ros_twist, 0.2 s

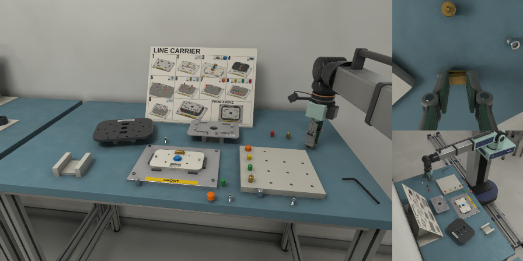R 110 -769 878, 0 0 -100, -64 -77 0, 21. Base. Camera 385 -22 1279, 12 -88 -46, -99 -14 0

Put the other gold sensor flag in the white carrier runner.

twist: {linear: {x: 0.087, y: 0.036, z: 0.111}, angular: {x: 0.00, y: 0.00, z: -0.27}}
gripper: {position: 0.011}
cmd_vel: {linear: {x: 0.000, y: 0.000}, angular: {z: 0.00}}
